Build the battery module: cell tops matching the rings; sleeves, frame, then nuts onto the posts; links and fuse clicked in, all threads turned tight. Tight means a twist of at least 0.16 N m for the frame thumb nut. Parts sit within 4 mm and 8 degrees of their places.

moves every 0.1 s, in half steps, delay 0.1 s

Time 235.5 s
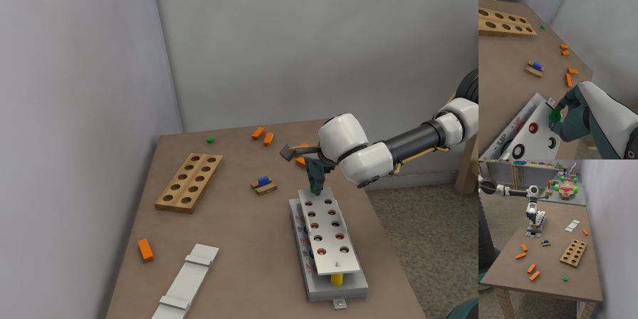C533 R530640431500600502482498598007t516531624i515562625m507545563r490543556l478541551e613586422

Rt500498500i500502500
Rt500496500i500504500
Rt500493500i500506500m500500502r500499502l500499502
Ri500506500m500499506r500496503l501497503
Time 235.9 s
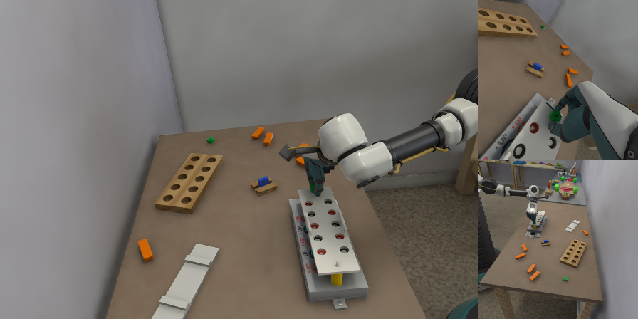C533 R530639431500600502482498598013t515528624i515567625m507545563r490543556l478541551e613586422

Rt500496500i500503500r500499505l500498505
Rt500499500m499500506r500499503l500499503
Ri500499500m499500506r500501505l500500502
Rl501500502
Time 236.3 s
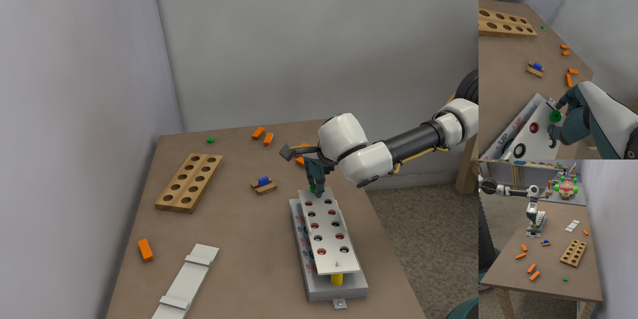C533 R530639431500600502482498598019t515523624i515571626m506544569r490541561l478539556e613586422

R502496499500488500500
R502496499500464500500m500500502r500500502
R504496501500446500500l500500502
R506496500502438499500
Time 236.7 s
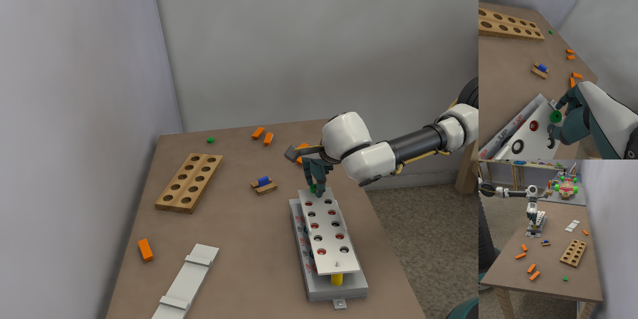C533 R529639431500600502468499595019t515523624i515571626m506543574r490541564l479539557e616590423

R504496499500420500500r500499501
R502498499499400498500l500500501
R503496501499388498500r500499501
R503494501500384500500
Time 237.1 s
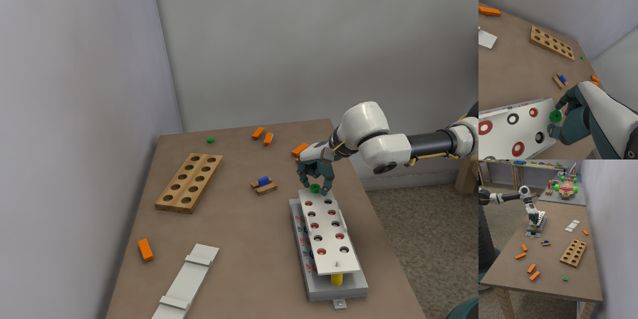C533 R530639431500600502422499562019t515523624i515571626m506543574r490540566l479539559e626605429

R502496499500384500500
R501496497499384498500
R501496497499384498500
R502494499499384498500t500503500i500496500
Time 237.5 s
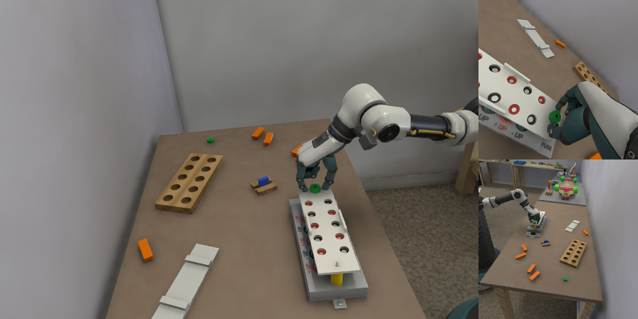C533 R530639431500600502401501488019t515523624i515571626m506543574r490540566l478539560e630612443

R502496499499384498500t500505500i500494500
R502494499499388498500i500494500
R502494499497418499500t500504500i500494500
R502494499497458499500t500504500i501494500
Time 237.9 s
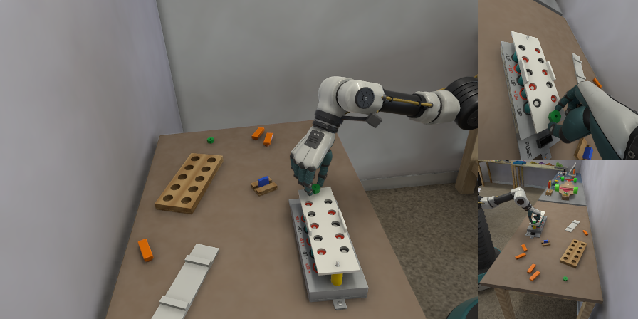C533 R530639431499600503436502423012t515527624i515565626m506543574r490540566l478539560e623606455

R504498499t500499500i501494500
Rt500509498i501490497m500500499
R504498499500520500500t502524492i504476490m500500497r500500497l501501498
R504498499500544500500t504537484i507465481
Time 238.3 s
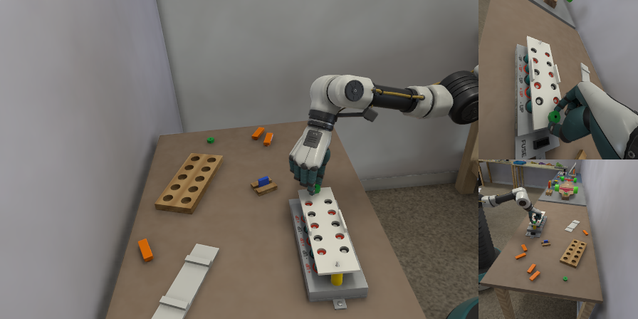C533 R530639431499600502443501418009t515528624i515562626m506543574r490540566l479539559e620602456

R504498499500562500500t505538482i507464480m500500497r500500497l501500497
R504498499500568500500t506538482i506463479m500500497r500500497l500500498
R504496499501570502500i507464480m500500497r500500497l500500498
R504496499501570502500m500500497r500500497l500500498
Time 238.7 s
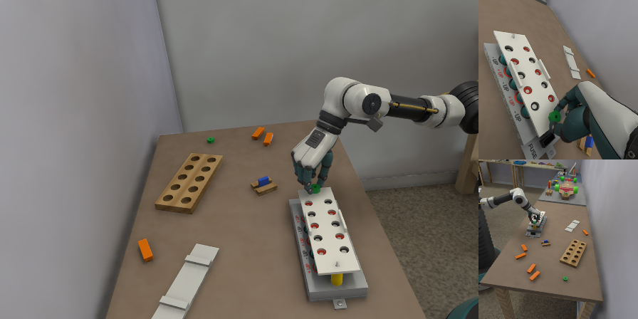C533 R530640431500600502415501447007t513530624i516561625m506544570r490540562l479540556e625608454

R504498499501570502500m500500497r500500497l501501498
R504498499501568502500
R504496499503568501500t508537482m500500497r500501497l500501498
R504496499502568499500
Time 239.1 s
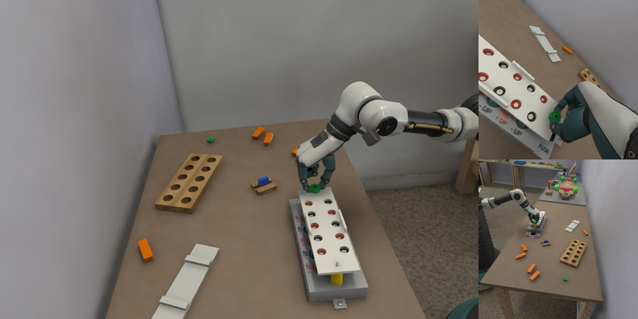C533 R530640431499600501400499491007t513530624i516561625m506544567r491540559l479540554e630612446

R503496497500570500500m500500497l500500498
R503496497501568502500
R503496497503550501500m500501498r499501499l500501498
hold
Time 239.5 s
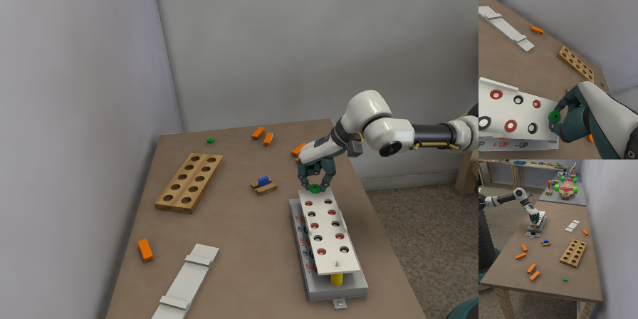C533 R530640432499600501407499536007t515530624i516561626m506544564r491541557l479541552e630611437

R501496497500506500500
Rt506537483r500502499
R503496497500500500500
hold
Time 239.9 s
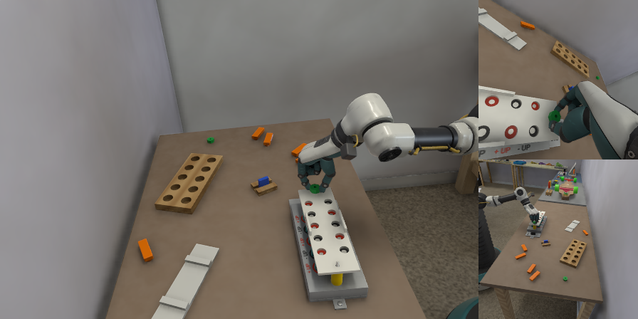C533 R530640432500600502409499541008t515530624i515561625m506545563r490542556l478542551e630610435

hold
R503496497500522500500
R503496497500542500500
R503496497500556500500
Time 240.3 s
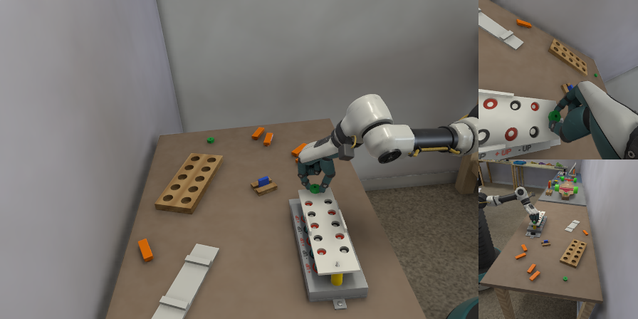C533 R530640432500600502413499549008t515530624i515562626m506545563r490543556l478542551e629610434

R503496497501558502500
R503496497501558502500
R503496495501556502500
R503496497501556502500
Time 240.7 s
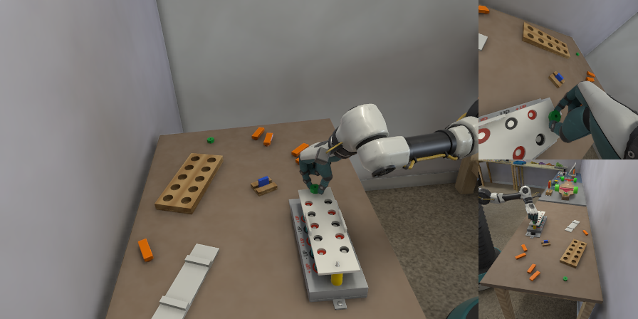C533 R530640432500600502437498578008t515530624i515562626m506545563r490543556l478542551e625604428

R501496497500558500500
R501496496500558500500
R501496496500554500500
R503496497501536502500
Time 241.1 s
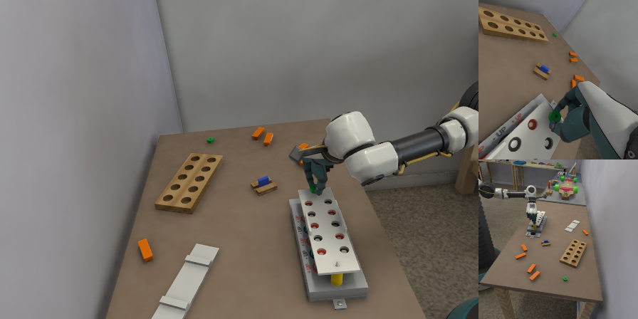C533 R530640432500600502471498596008t514531624i515562626m506545563r490543556l478542551e617593424

R503496497
Rt509537483
hold
hold
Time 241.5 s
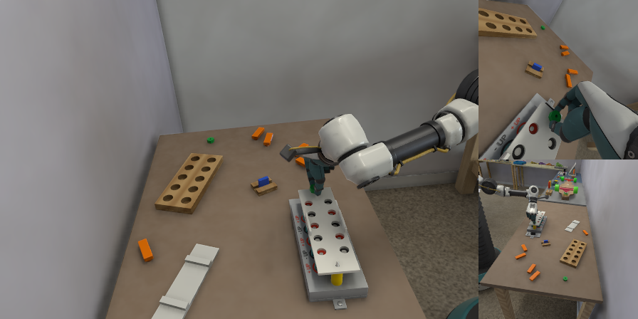C533 R530640432500600502482498598008t515530624i515562626m506545563r490543556l478542551e614586422

Rt503520493i503480492
Rt498500500i501500500
Rt498498500i500502500
Rt499495500i500503500
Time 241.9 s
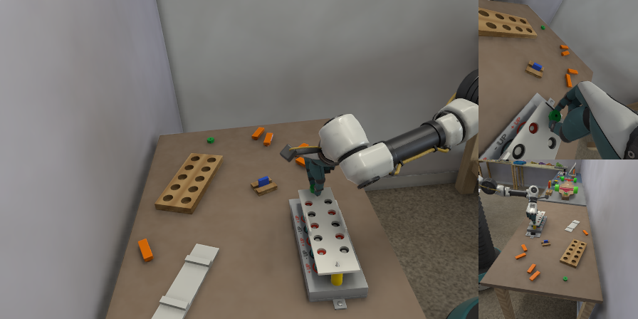C533 R530640431500600502482498598009t515530624i515564626m506545563r490543556l478542551e614586422

Rt500492500i500506499m500500502r500499502l500499501
Rt501494500i500506499m500497504r500497503l500498505
R504494499t501497500i500504499m500499509r500498506l500499504
Ri500501500m500499507r500499504l501498504
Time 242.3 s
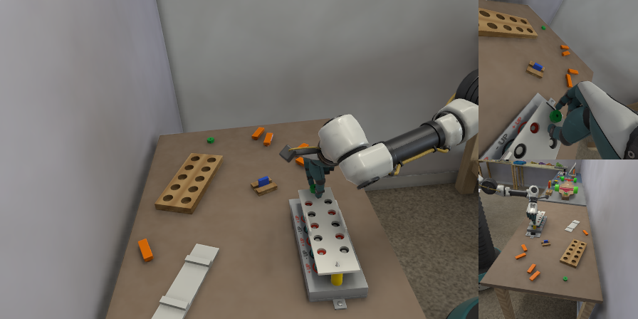C533 R530640431500600502482498598019t515523624i515570625m506543566r490541558l478540553e613586422

Rt500501500m500501506r500500503l501499504
Rm500500502r500500502l501499504
R503496501500488500500i500499500m500500502r500500502
R502496499500466500500m500501502r500500502
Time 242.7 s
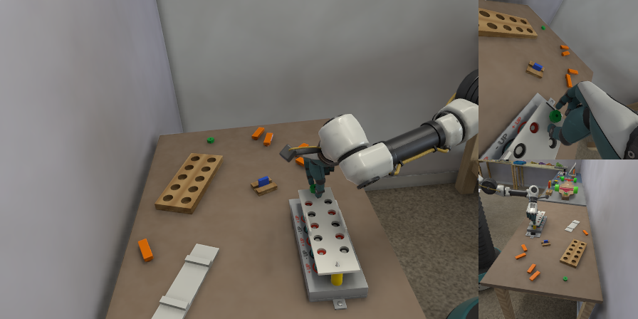C533 R530639431500600502481498598018t515524624i515571625m506543572r490541562l479539558e614586422

R504496501499446498500m500501502r500500502l500500501
R504494501499436498500r500500502
R504496501500422500500r500500502
R502498499500402500500
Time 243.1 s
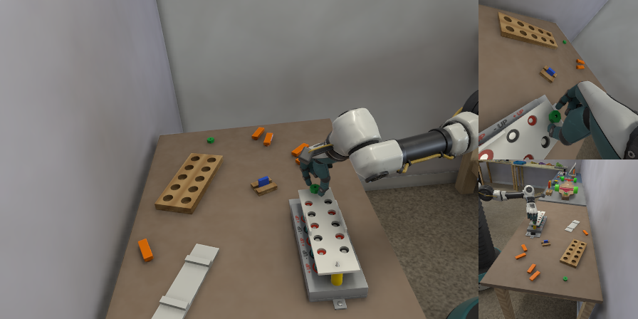C533 R530639431500600502448499585018t515524624i515570625m506544574r490540565l479539559e620598425

R504498499499386498500
R502494499499380498500
R502494499499380498500
R502494499500380500500
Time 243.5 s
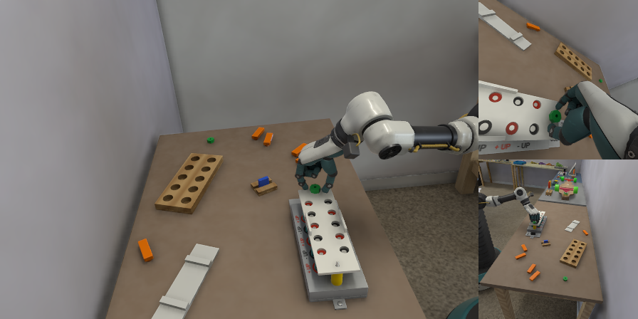C533 R530640431501600502403500526018t515524624i515570625m506544574r490540566l479539559e630610436

R502496499500380500500
R502496499499378498500t500501500i500499500
R501494497499382496500t500504500i500496500
R501494497499386496500
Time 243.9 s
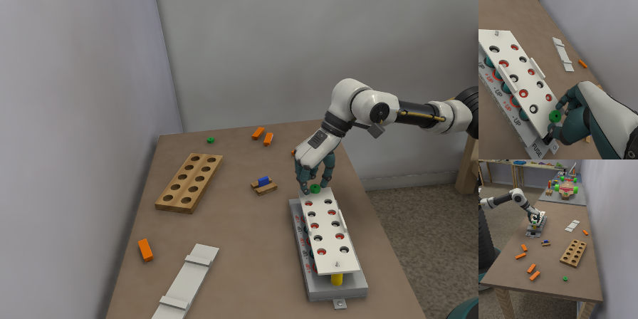C533 R530640431500600503415501448018t515524624i515570625m506544574r490540566l479539559e628610451

R502494499497412499500i500496500
R502494499497452499500t500503500i500496500
R504496499t500498500i500496500
R504498499i500496500
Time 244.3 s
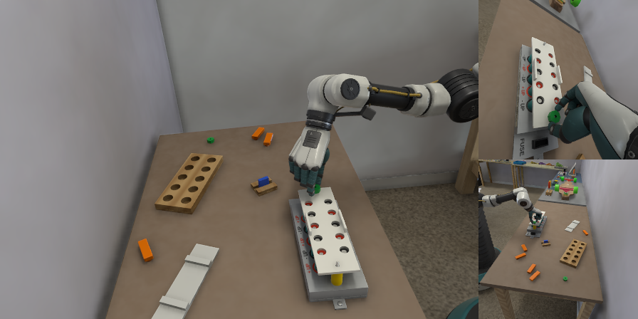C533 R530640431500600502450502413012t515527624i515565625m506544574r490540566l479539559e618601456

R504498499500516500500t500498500i500496500
R502498499500540500500t500501500i500499500
R504498501500560500500t501515497i502486496m500500498r500500499l500500499
R503496501501568502500t503529490i505474488m500500497r500500497l501500497
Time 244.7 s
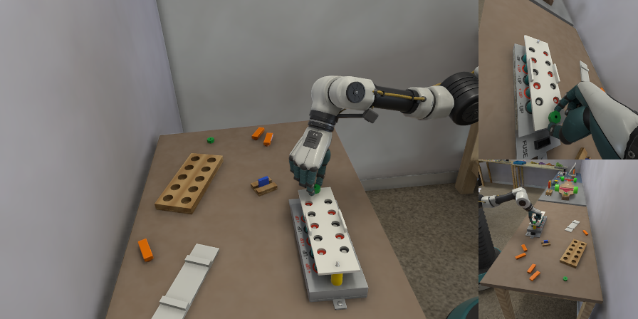C533 R530640431500600502437502422012t515526624i515563626m506544574r490540566l479539559e620603456

R502496499501568502500t504536484i507465481
R502496499501568502500i507465481m500500497r500500497
R504496499501568502500t504535484i507464481m500500497r500500497l501500497
R504496499501570502500m500500497
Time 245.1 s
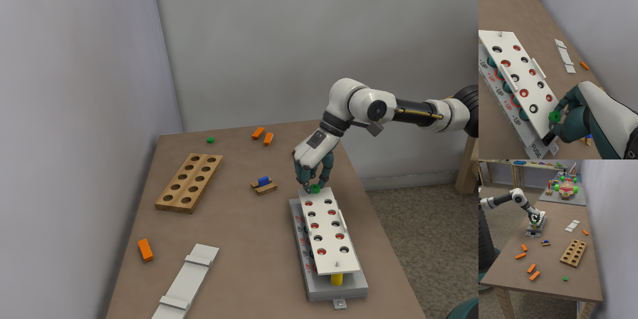C533 R530640431500600502409501459008t515530624i516561625m506544571r490540562l479539556e627610452

R504496499501568502500t505535484m500500497r500500497
R502496499501568502500i507464480m500500497r500500497l500500498
R502496499501568502500
R502496499501570502500m500500497r499501498l500501498
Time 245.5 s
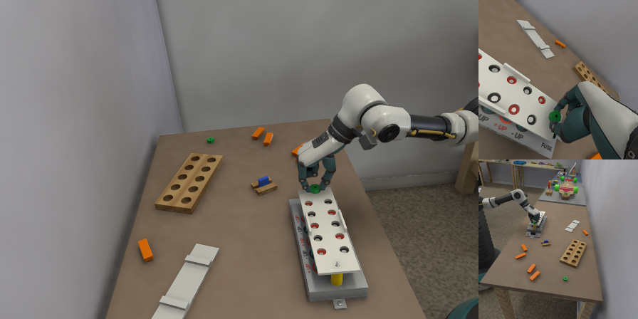C533 R530640431500600501400500504008t514530624i516561625m507544567r491540559l479539553e630612444

R504496499503554501500
R503496497502530499500
Rt506535484m500501498r500501499l500501499
hold
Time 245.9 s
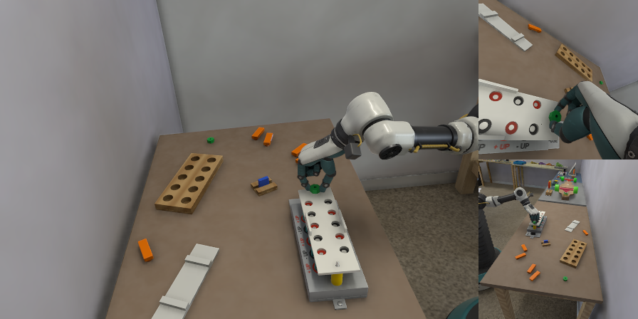C533 R530640431500600502406499535008t514530624i515562625m507544565r490541558l479540552e630611436

hold
R504496499501522502500m500500499r500501499l500501499
R504496499501546502500
R503496497501560502500
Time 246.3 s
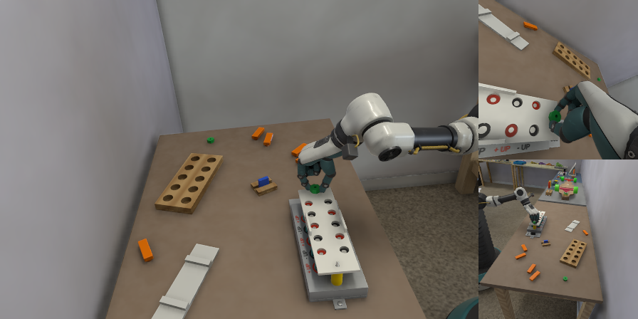C533 R530640431500600502410499543008t515530624i515562625m507545563r490542556l478541551e630610435

R503496497501560502500
R503496497499562503500
R503496497498562501500
R503496497500562500500
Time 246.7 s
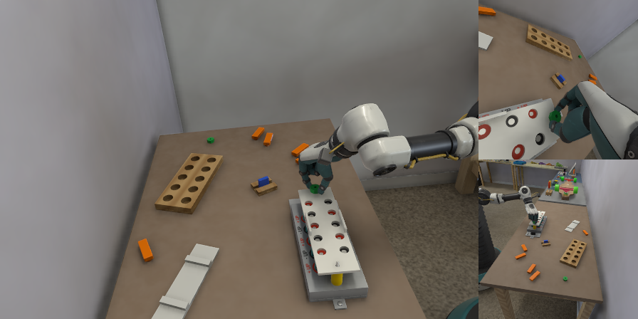C533 R530640431499600502434498575008t515530624i515562625m507545563r490542556l478542551e626605429

R503496497500562500500
R503496497501562502500
R503496497501558502500
R503496497500538500500
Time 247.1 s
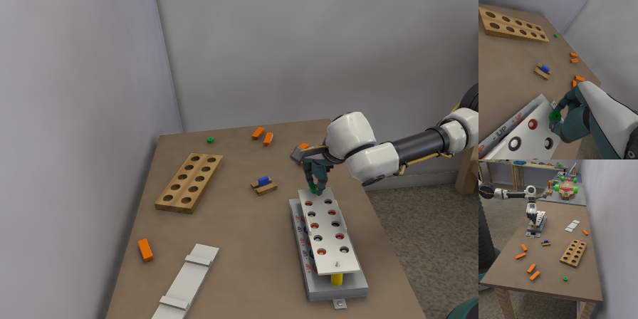C533 R530640432500600502471498596008t514530624i515562625m507545563r490542556l478542551e618594424

hold
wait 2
Rt503518494i503480493
R503494497t499500500i500499500
Rt500498500i500502500
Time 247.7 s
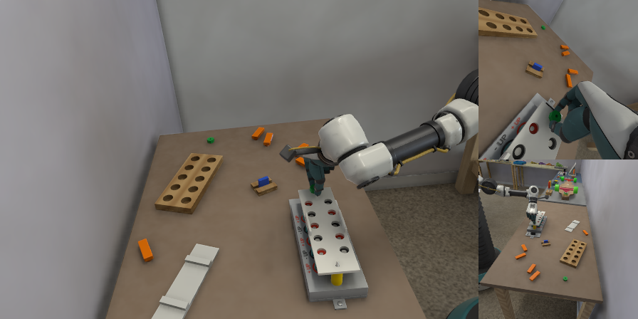C533 R530640432500600502482498598008t514530624i515562625m507545563r490542556l478542551e614586422

Rt500496500i500503500
Rt500494500i500505499m500500502r500499502l500499501
Rt501494500i500505499m500497504r500497503l500498505
Rt501497501m500498508r500499506l500499504
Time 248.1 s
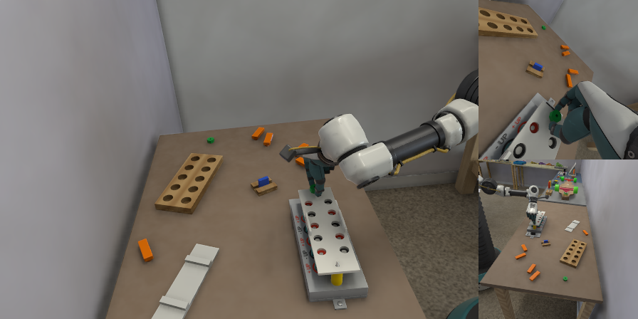C533 R530640431500600502482498598014t514527624i515567626m507545563r490542556l478541551e614586422

Ri500501500m500498508r500499504l501498504
Rm500500506r500500503l501499504
Rm499501504r500500502l501499504
R502496499500488500500r500500502l500501503
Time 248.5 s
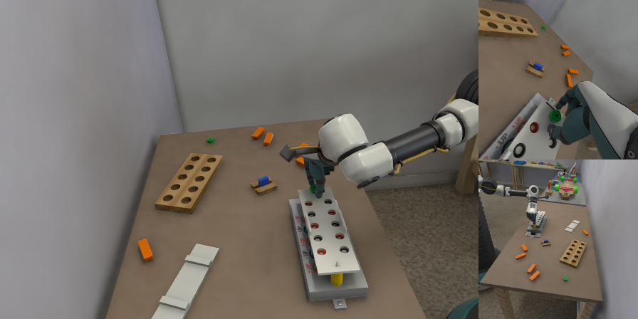C533 R530640431500600502482498598018t515523624i515570625m507542572r490540562l479539556e614586422

R502496499500466500500r500500502l500500502
R504496501500448500500r500500502l500500501
R504494501500440500500r500500502
R504496499500424500500
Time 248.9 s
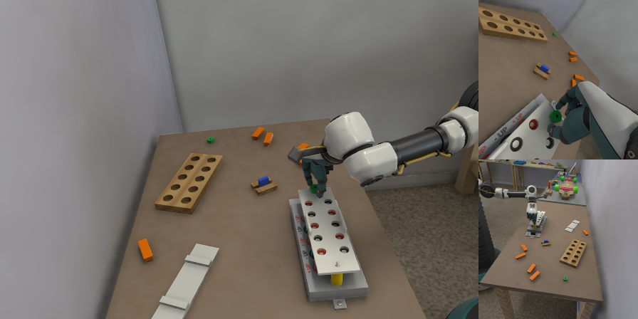C533 R530640431500600502463498593018t515524625i515570625m506543573r490540564l479539559e618594424

R501498497499402498500
R504498499501384497500
R503494501500378500500
R503494501500376500500
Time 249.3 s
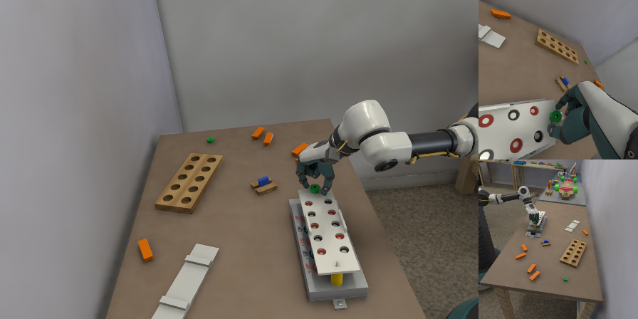C533 R530640431501600502416500555018t515524625i515570625m506543573r490540566l479539559e628608432

R502494499499378498500
R501496497499378498500
R501496497499382498500
R502494499499384498500t500506500i500496500
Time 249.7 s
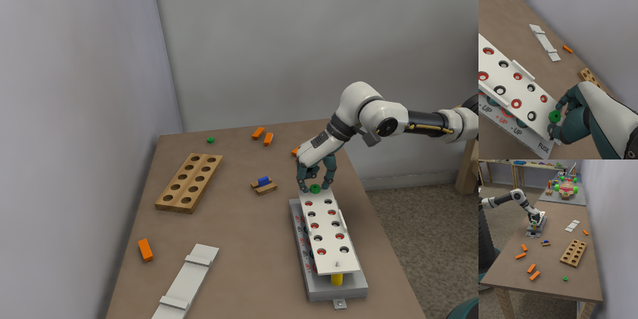C533 R530640431500600503403501475018t515524625i515570625m506543573r490540566l479539559e629612448

R502494499499386496500
R502494499497404497500i500496500
R502494499497444499500i500496500
R504496499497478499500t500500499i500496500
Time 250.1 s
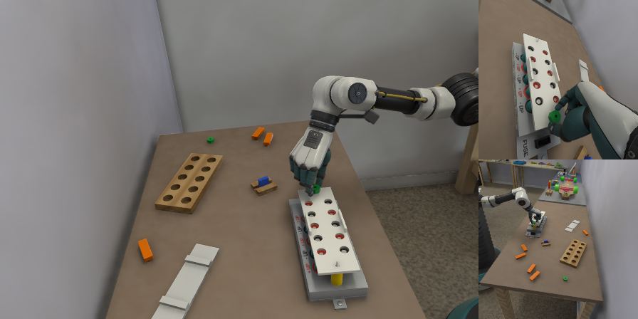C533 R530640431500600503445502416012t515528625i515567625m506543574r490540566l479539559e619602456

R504498499i500496500
R502496499500510500500i500496500
R502498499500534500500t500505499i500496499
R504498499500556500500t502520494i503482493m500500498r500500498l500501498
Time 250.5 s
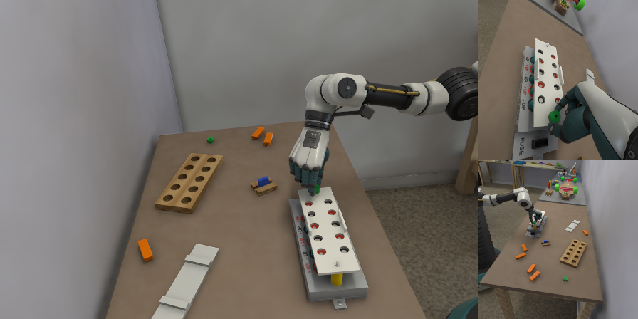C533 R530640431500600502452501412011t515527624i515564626m506543574r490540566l479539559e618600456

R504498499501568502500t503534487i505471486m500500497r500500497l501500497
R504496499501568502500t505538483i507466482
R504496499501568502500i506466482m500500497r500500497l501501497
R501496497501568502500m500500497r500500497l501500498
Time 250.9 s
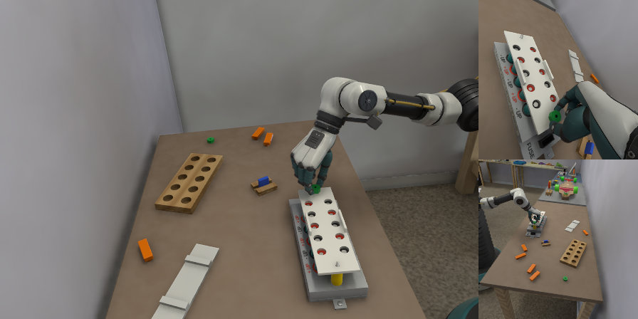C533 R530640431500600502421501439007t514530624i517562625m506543571r490540563l479539557e625608455

R501496497501570502500m500500497l500500498
R502496499501568502500m500500497r500500497l500500498
R502496499501568502500
R501496497501568502500t507536483m500500497r500501497l500501498
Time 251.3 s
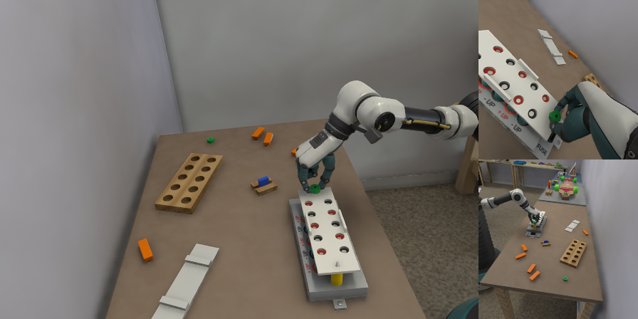C533 R530640431500600502402500481007t514531624i516562625m506544568r491540560l479539554e630612447

R501496497501570502500
R501496497501560502500m500500497l500501498
R501496497500534500500m500501498r499501499
R501496497500512500500
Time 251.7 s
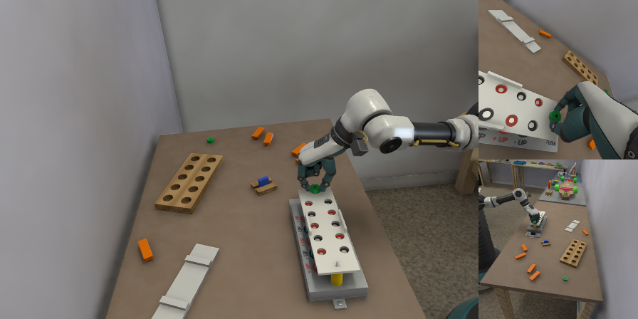C533 R530640431500600502403499525007t514531624i516562625m506544565r491541557l479541552e630612438

hold
Rt508536483m500501499r500501499l500501499
hold
R501496497500518500500
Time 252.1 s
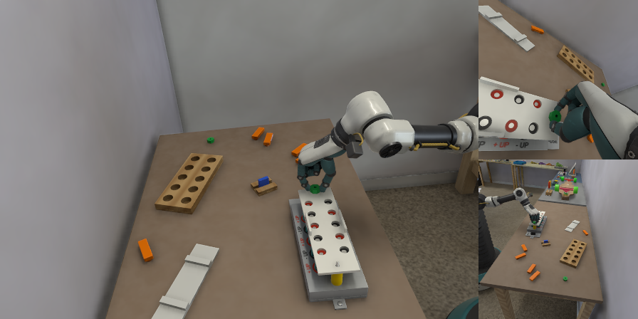C533 R530640431500600502405499531008t514531624i516562625m506545563r490542557l478541551e630611437

R501496497501542502500
R503496497501560502500
R503496497501564502500
R501496497500564500500
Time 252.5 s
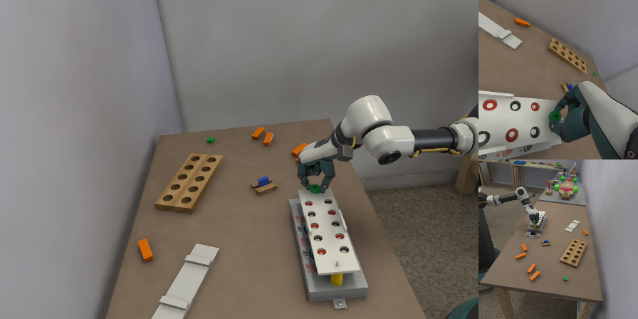C533 R530640431500600502414499551008t515531624i516562625m506545562r490542556l478542551e629609433

R501496497501564502500
R501496497501564502500
R501496497501564502500
R501496497500562500500
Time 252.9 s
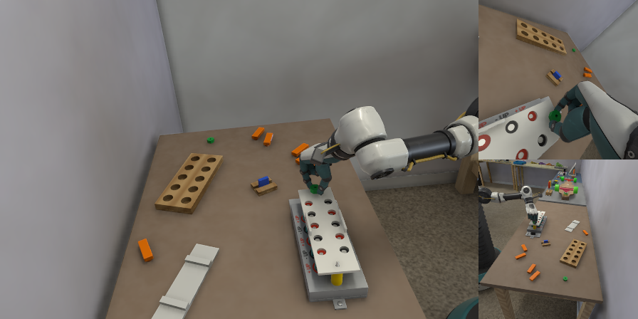C533 R530640431500600502444498583008t515531624i516562625m506545562r490542556l478542551e623601427

R501496497500560500500
R501496497501546502500
hold
hold
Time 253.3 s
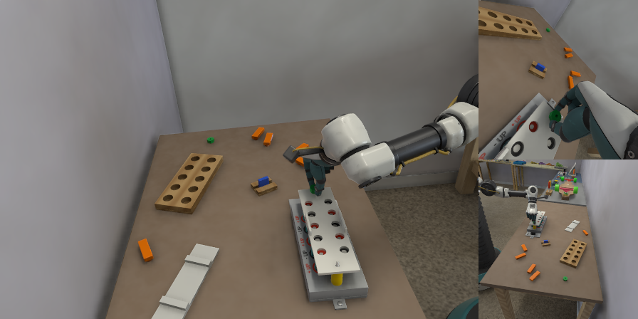C533 R530640431500600502479498598008t514531624i516562625m506545562r490542556l478542551e614587422

hold
Rt506526490i504475489r500501500
R501494497t502508498i501492498r500501500
R501494497t500499500i499501500r500499500
